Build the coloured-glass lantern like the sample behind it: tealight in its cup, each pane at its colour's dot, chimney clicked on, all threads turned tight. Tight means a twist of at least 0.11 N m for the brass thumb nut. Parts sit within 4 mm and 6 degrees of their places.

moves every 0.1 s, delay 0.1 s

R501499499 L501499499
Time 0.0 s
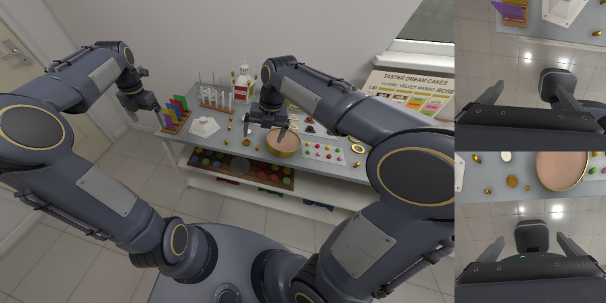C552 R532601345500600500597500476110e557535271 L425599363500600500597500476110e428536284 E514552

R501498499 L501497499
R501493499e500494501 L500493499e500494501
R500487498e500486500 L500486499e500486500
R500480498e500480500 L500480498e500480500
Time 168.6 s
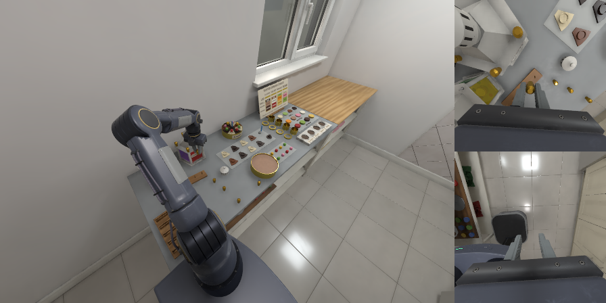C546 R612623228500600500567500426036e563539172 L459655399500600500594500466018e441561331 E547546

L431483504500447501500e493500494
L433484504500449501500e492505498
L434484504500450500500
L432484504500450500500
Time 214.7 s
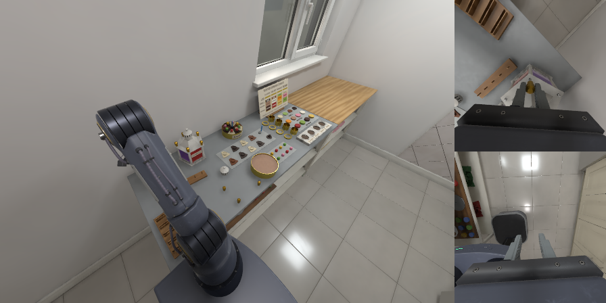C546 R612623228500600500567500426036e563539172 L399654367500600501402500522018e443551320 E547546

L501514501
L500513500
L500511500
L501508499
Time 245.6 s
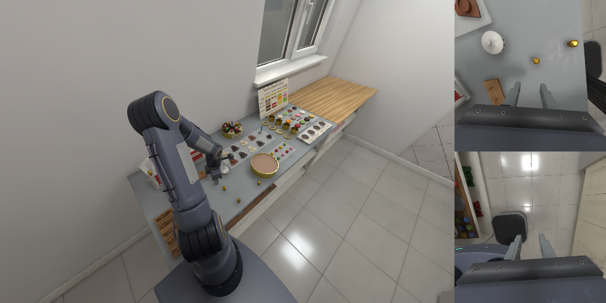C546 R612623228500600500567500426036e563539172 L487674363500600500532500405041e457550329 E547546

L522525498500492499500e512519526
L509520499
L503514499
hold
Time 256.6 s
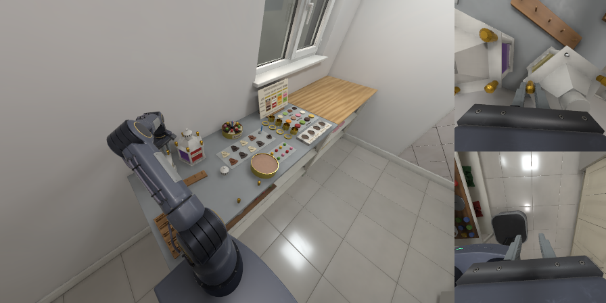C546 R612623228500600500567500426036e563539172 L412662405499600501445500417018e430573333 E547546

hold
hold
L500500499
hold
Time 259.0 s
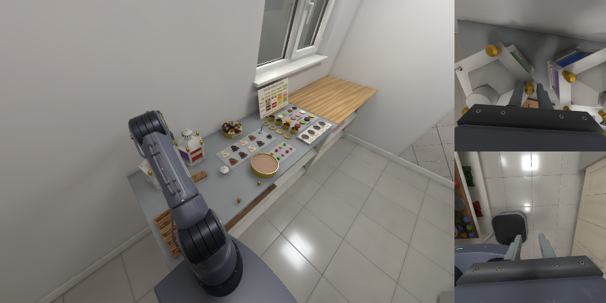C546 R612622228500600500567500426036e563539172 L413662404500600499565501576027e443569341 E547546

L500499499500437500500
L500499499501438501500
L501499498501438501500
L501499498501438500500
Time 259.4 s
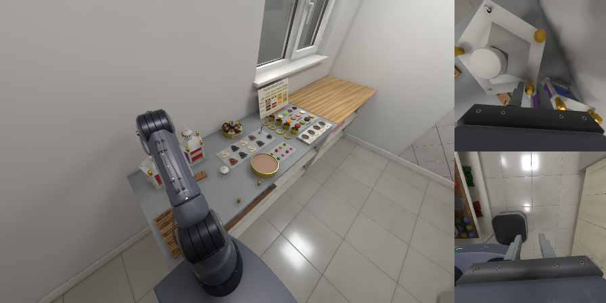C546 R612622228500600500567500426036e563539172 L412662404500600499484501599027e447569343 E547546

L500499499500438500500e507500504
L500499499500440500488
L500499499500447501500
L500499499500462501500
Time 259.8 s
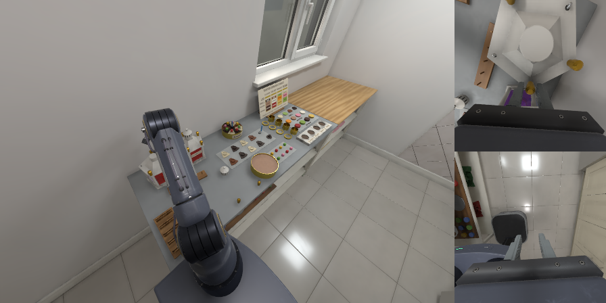C546 R612623228500600500567500426036e563539172 L413662404500600500414500551027e450569345 E547546

L500499499500491500500
L500499499500520500500
L500499499500545500496
L500499499500557500500
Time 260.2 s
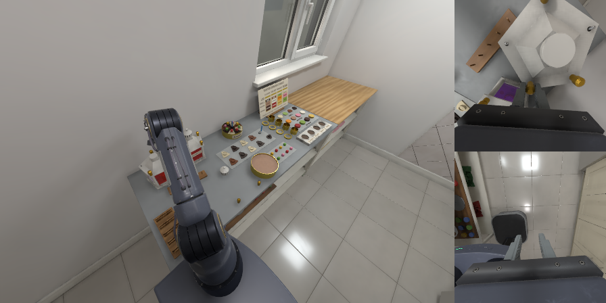C546 R612623228500600500567500426036e563539172 L412662404500600499406500534018e452569346 E547546

L500499499500560500500
L500499499500561500500
L500499499500562500500e487500493
L500499499499562500500
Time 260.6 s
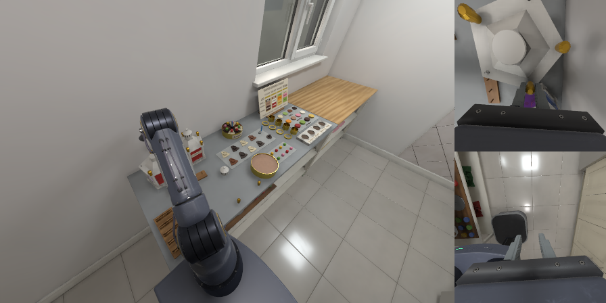C546 R612623228500600500567500426036e563539172 L413662404499600500452500587018e448569343 E547546

L500499499499563500500
L500499499499562500500
L500499499499563499500
L500499499499563500500
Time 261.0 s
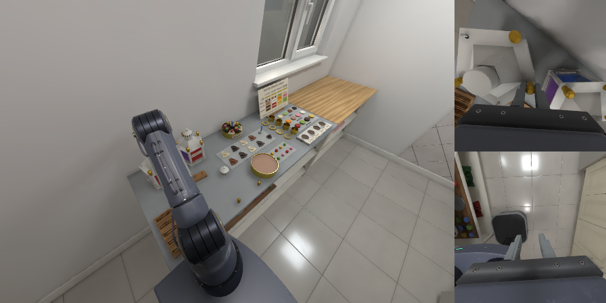C546 R612623228500600500567500426036e563539172 L412662404499600500546500589018e444569341 E547546

L500499499499563500500
L500499499500562500500
L500499499500562500500e488503494
L500499499500563500500
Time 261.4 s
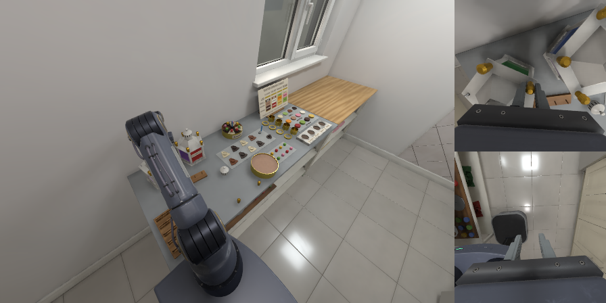C546 R612623228500600500567500426036e563539172 L412662404500600500598501522018e440569339 E547546

L500499499499562500500
L500499499499563500500
L501500500499563500500
L501500500500561500500
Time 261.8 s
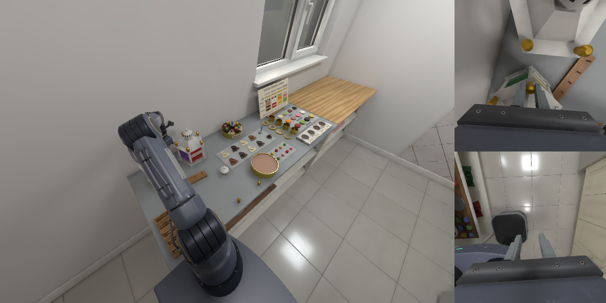C546 R612623228500600500567500426036e563539172 L412662404499600500578500438018e436571337 E547546

L501500499500563499500e488506494
L501500499500562499500
L500500499499562499500
L500500499499561500500
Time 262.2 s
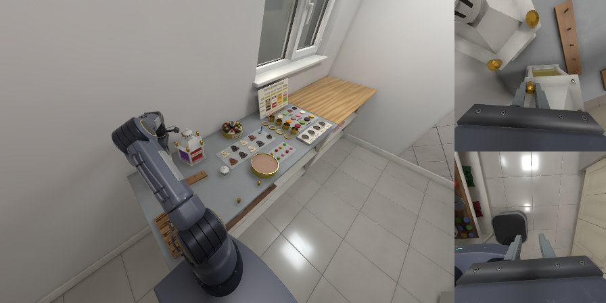C546 R612622228500600500567500426036e563539172 L413662404500600500503500400018e432572335 E547546

L500500499500553500500
L501500499500541500510
L501499499500523500509
L501499499500510500500
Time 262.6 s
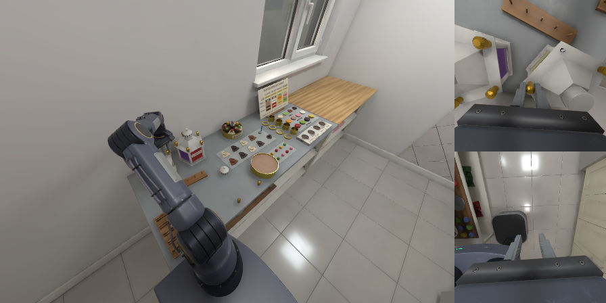C546 R612622228500600500567500426036e563539172 L412662404500600500435500424018e429574334 E547546

hold
L500499499
hold
hold
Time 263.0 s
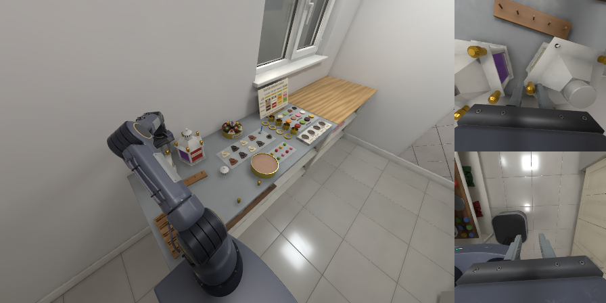C546 R612622228500600500567500426036e563539172 L413662404499600500428499430027e429574333 E547546

hold
L500499499500485500500
L500499499500469500500
L501499500501453500500e504497502
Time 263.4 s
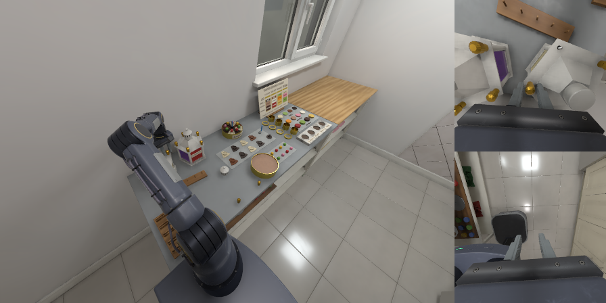C546 R612622228500600500567500426036e563539172 L412662404500600499438499421027e430574334 E547546

L501499499501444500500
L500499499500440500500
L500499499500437500500
L500499499500438500500
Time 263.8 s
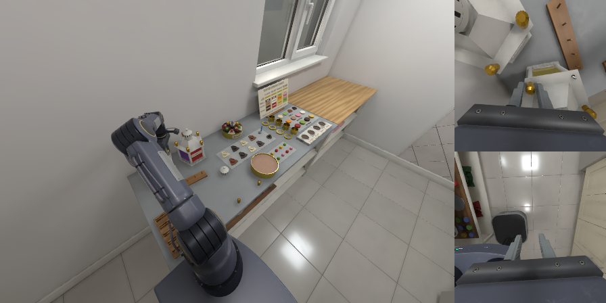C546 R612623228500600500567500426036e563539172 L413662404500600500511500401027e432573335 E547546

L500498499501437501500
L501498499500438501500
L501499499500437500500e507498504
L500499499501439500500
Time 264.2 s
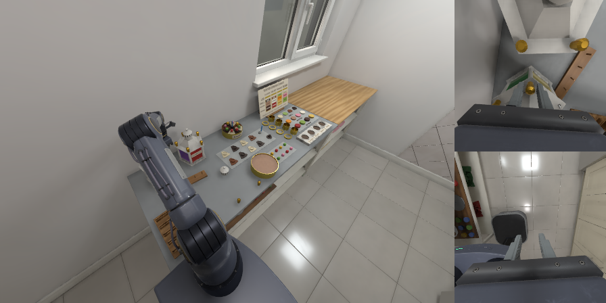C546 R612623228500600500567500426036e563539172 L413662404499600499584500446027e437571337 E547546

L499499499501438500500
L500499499500439500500
L501499499500437500500
L501499499500437500500
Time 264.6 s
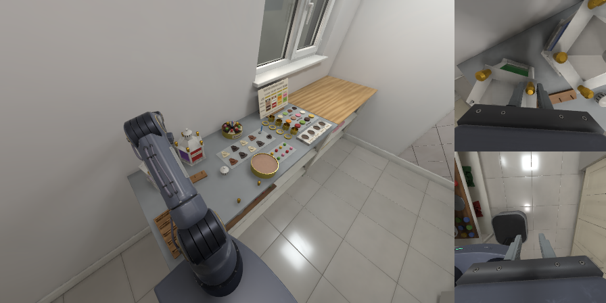C546 R612623228500600500567500426036e563539172 L412662404500600499595500530027e440570339 E547546

L500499499501438500500
L500499499501438500500
L500499499500439501500e507499504
L500499499500438500500
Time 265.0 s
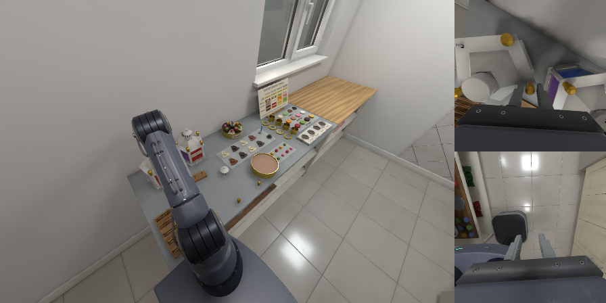C546 R612623228500600500567500426036e563539172 L412662404500600500538500592027e444569341 E547546

L500499499501437500500
L500499499501438500500
L501499499500438500500
L500499498500437500500
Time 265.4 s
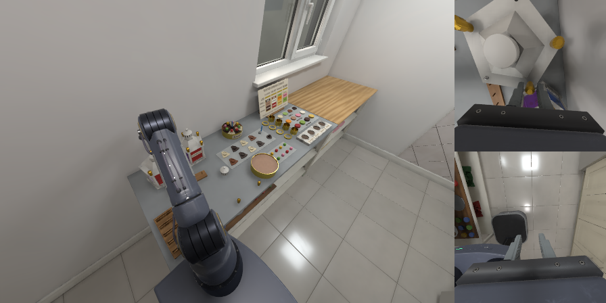C546 R612623228500600500567500426036e563539172 L413662404500600500452500588027e447569343 E547546

L500499499500440501488
L500499499500448501500
L501499499501462500500
L500499499501491500500
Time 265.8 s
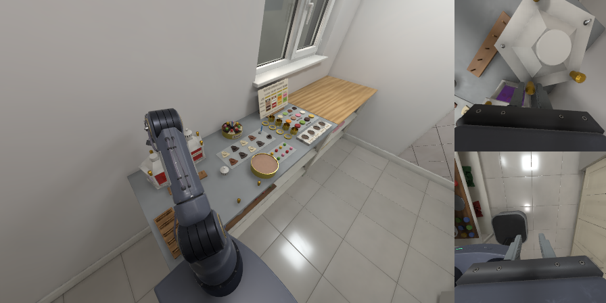C546 R612623228500600500567500426036e563539172 L413662404500600499404500529019e452569346 E547546

L500499498500520500500
L500499498500544500500e490499494
L500499498500556500497
L500499498499562500497
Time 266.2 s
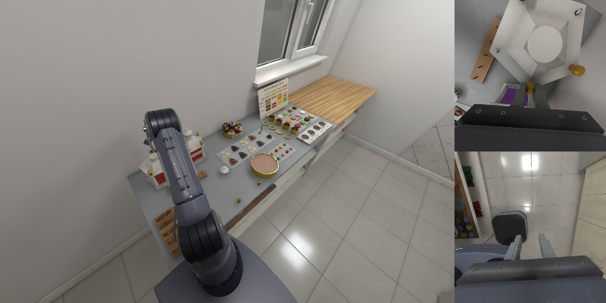C546 R612623228500600500567500426036e563539172 L413662404500600500418500558018e451569345 E547546

L500499498499563500497
L500499499499563500500
L500499499500563500500
L500499499500562499500
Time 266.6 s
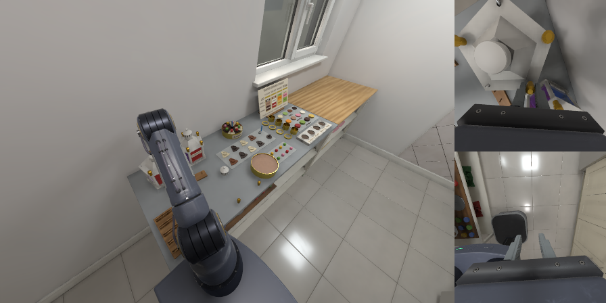C546 R612623228500600500567500426036e563539172 L413662404499600500493500600018e447569343 E547546

L499499499499562499500
L499499499499562500500e488502494
L499499500500562500500
L500499500500563500500
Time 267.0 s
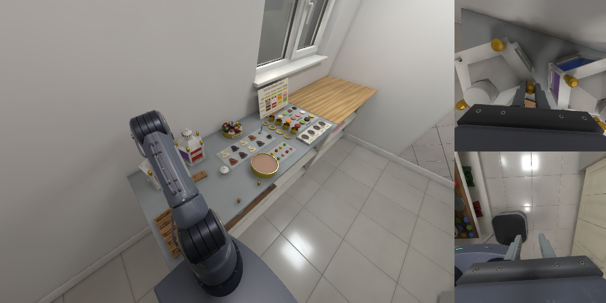C546 R612623228500600500567500426036e563539172 L413662404500600499564501577018e443569341 E547546

L500499500500561500500
L500499500500563500500
L500499500500562500500
L500499500500562500500
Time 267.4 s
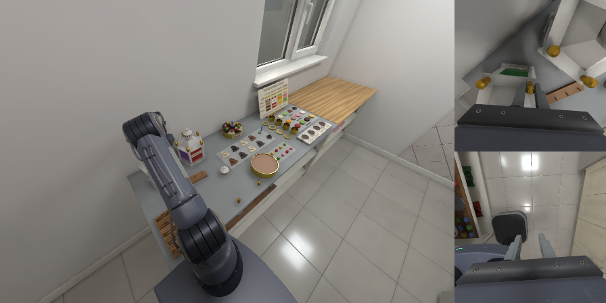C546 R612623228500600500567500426036e563539172 L412662404500600500599500488018e439570339 E547546

L500499500500562500500e488505494
L501499500500561500500
L501499500500562500500
L501499500499562499500
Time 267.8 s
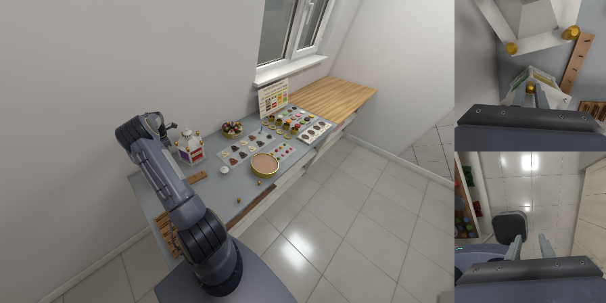C546 R612622228500600500567500426036e563539172 L412662404499600500555500417018e435571336 E547546

L501499500499563499497
L501499500500562500500
L501499499500560500500
L501499499500553500500
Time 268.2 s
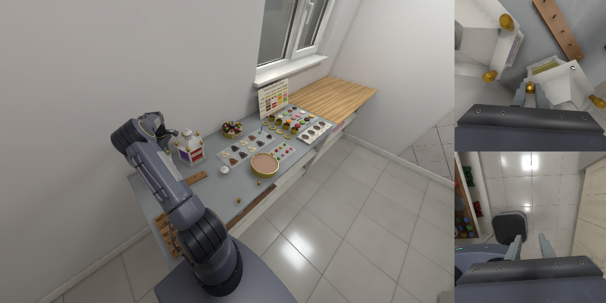C546 R612622228500600500567500426036e563539172 L412662404499600500471499404018e432573335 E547546

L501499499500542500510e491506496
L501499499500524500509
L501499499500509500500
hold
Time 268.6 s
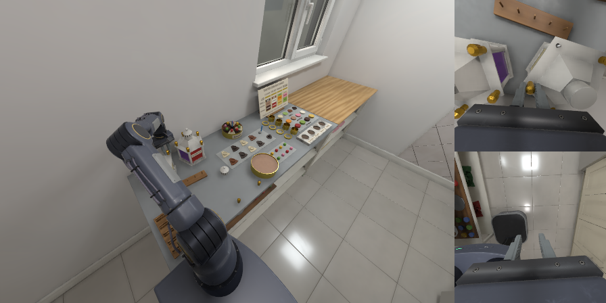C546 R612622228500600500567500426036e563539172 L413662404499600500429499430026e429575333 E547546

hold
hold
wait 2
L500499499500485500500
L500499499500469500500
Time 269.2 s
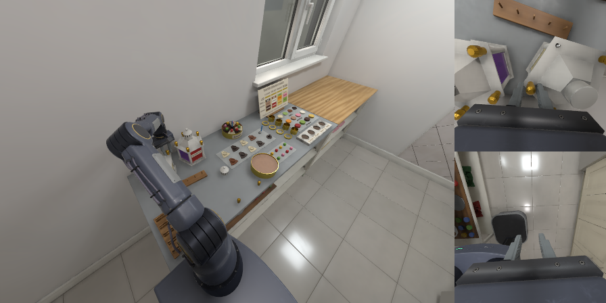C546 R612622228500600500567500426036e563539172 L413662404499600500429499430027e429575333 E547546

L500499499500453500500
L501499499501445500500
L501499499501439500500
L501499499501438500500
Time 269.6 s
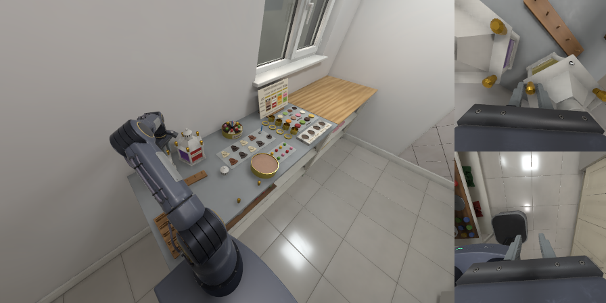C546 R612622228500600500567500426036e563539172 L412662404499600500479499402027e431573335 E547546

L500498499500437500500
L500498499500437500500
L500499499500438500500e507497504
L500499499501439500500
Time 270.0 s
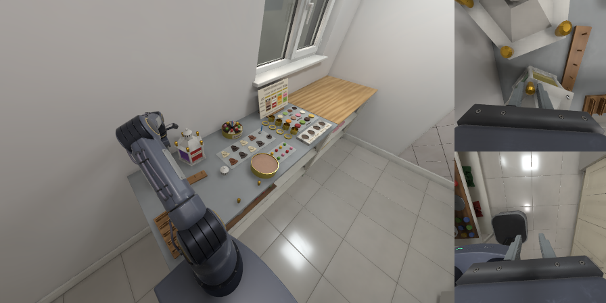C546 R612622228500600500567500426036e563539172 L413662404500600500563500422027e436571337 E547546

L500499499501437500500
L500499499500437500500
L501499499500437500500
L501499499500437500500
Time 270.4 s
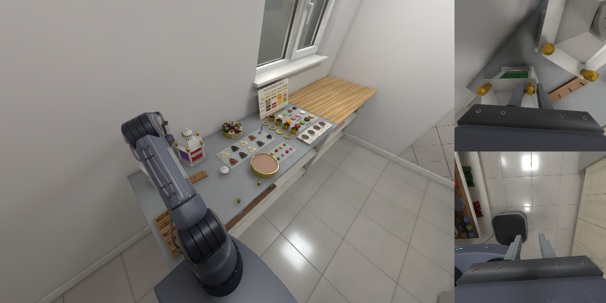C546 R612623228500600500567500426036e563539172 L412663404500600500600500497027e439570339 E547546

L500499499500439500500e508499504
L500499499500439501500
L500499499500438501500
L501498499501437500500
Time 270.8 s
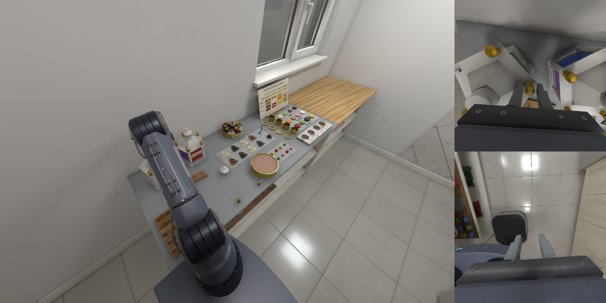C546 R612623228500600500567500426036e563539172 L413663404500600499566501575027e443570341 E547546

L500499499501437500500
L500499499501437500500
L500499499500437500500e507500504
L500499499500438500500
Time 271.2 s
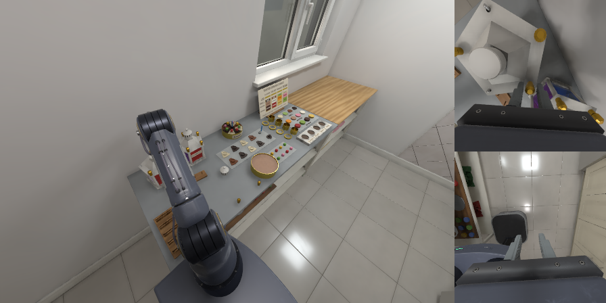C546 R612623228500600500567500426036e563539172 L413662404500600500484500599027e447569343 E547546

L500499498500438501500
L500499499501439501488
L500499499501447501500
L500499499501462500500
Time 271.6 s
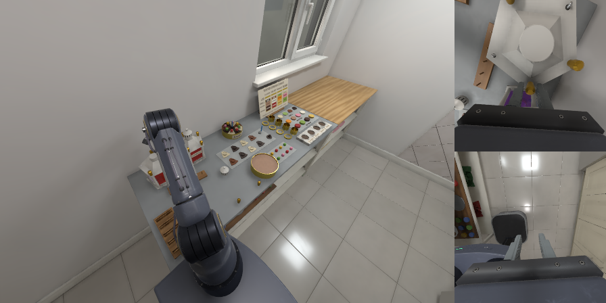C546 R612623228500600500567500426036e563539172 L413663404499600500414500551027e451569345 E547546

L501499499500491500500
L500499499500520500500
L500499498500544500500
L500499499500556500496
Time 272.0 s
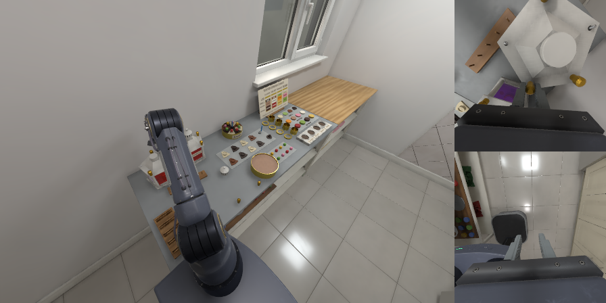C546 R612623228500600500567500426036e563539172 L413663404499600500406500534018e452569346 E547546

L500499499499561500500e487500493
L500499499499563500500
L500499499499563499500
L500499499500561499500
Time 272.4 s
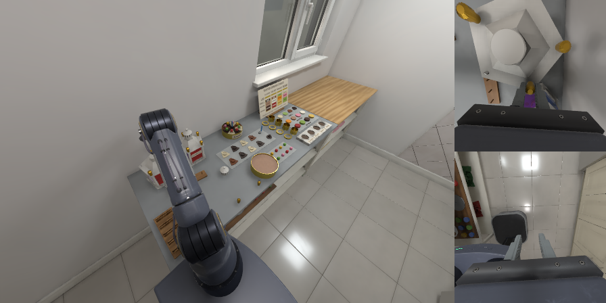C546 R612623228500600500567500426036e563539172 L413663404499600500462500593018e447569343 E547546

L500499499500561499500
L500499499500563500500
L500499499500562500500
L500499500499561500500
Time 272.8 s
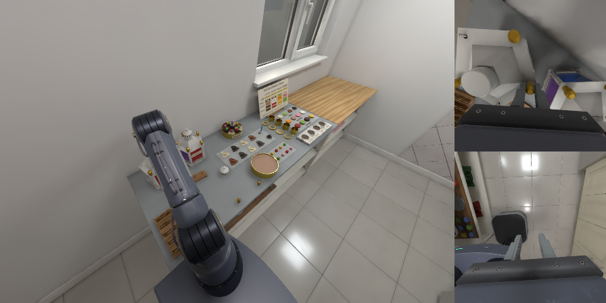C546 R612623228500600500567500426036e563539172 L413663404500600500547500588018e444569341 E547546

L500499500499562500500
L500499500500562500500e488504494
L500499500500563500500
L500499500500562500500
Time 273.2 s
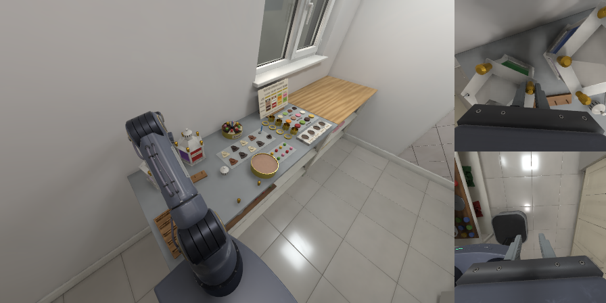C546 R612623228500600500567500426036e563539172 L413663404500600500598500521018e440570339 E547546

L500499500500561500500
L500499500500562500500
L501499500499562500500
L501499500499563500500
